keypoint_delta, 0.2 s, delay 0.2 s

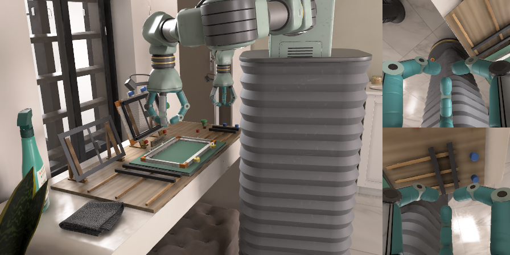R 135 367 1578, 0 100 0, 93 0 37, 24, tips 0 -20 133, 17 10 133, -17 10 132. L -73 258 911, 0 100 1, -84 0 55, 19, tips 0 18 133, 15 -9 133, -15 -9 132. Base. Camera 504, -1 28 96, 100 3 0

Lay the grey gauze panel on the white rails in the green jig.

R500500500504500502496500498t500500500i500500500m500500500 L492511522505497533510501525t500501500i500500500m500500500 B500500500
